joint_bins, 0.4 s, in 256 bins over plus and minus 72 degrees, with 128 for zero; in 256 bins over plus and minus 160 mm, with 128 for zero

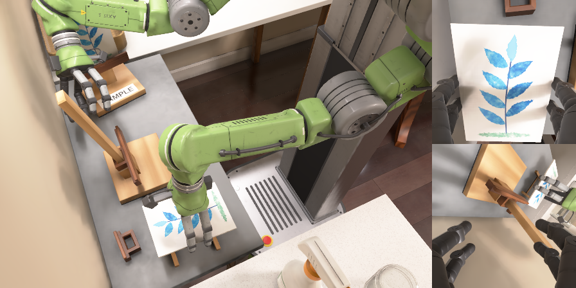R joints 17 22 13 71 107 -140 -65, 570 -145 167, 7 78 -63, -52 57 64, 89, tips 18 -53 146, 18 52 147, -18 52 147, -18 -52 147. L joints -8 -36 81 52 139 113 -122, 450 162 71, 8 5 -100, -4 -100 -5, 122, tips 19 71 147, 18 -67 148, -18 -67 148, -18 70 146. Torso joints 766. Base. Camera 529 468 815, -24 -51 -83, -90 43 0

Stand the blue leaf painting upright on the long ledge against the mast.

129 122 141 131 117 123 176 181 128 128 128 128 128 128 128 128 128 128 128 128 94 116 126 153 107 113 174 218 128 130 128 128 126 128 128 126 128 128 130 128 128 128 128 128
